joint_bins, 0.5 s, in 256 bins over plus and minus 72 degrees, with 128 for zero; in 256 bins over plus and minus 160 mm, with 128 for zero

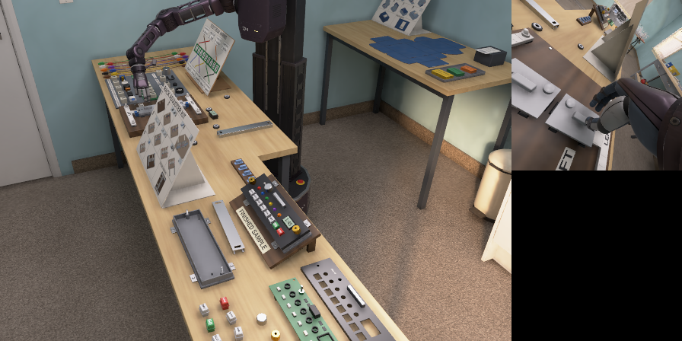R joints 61 54 -79 70 110 -47 -56, 543 -267 859, 1 0 -100, 56 83 1, 18, tips 13 24 104, 20 55 105, 6 55 105, -8 34 55, -18 33 50. Torso joints 703. Base. Camera 1732 1240 1707, -66 -50 -55, -60 80 0

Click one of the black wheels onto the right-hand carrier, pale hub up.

128 129 128 131 128 127 128 81 128 125 128 128 131 127 128 132 128 128 128 128 128 128 128 128 128 128 128
